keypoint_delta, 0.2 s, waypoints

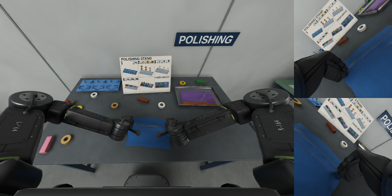R 123 562 263, 0 100 6, 6 -6 100, 0, tips 13 28 104, 19 39 104, 4 38 106, -11 38 102, -23 40 92. L -96 562 279, 1 100 5, -6 5 -100, 0, tips 14 -34 103, 18 -45 105, 4 -44 105, -11 -39 102, -23 -41 92. Base. Head 0 48. Camera 628, 0 74 67, 100 0 0

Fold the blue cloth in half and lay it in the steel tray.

R500499500501500500501500500t500511496i498493497m500497498r500500500l500500500 L500500500t500492497i499507497m500502499r500500500l500500500 B500500500
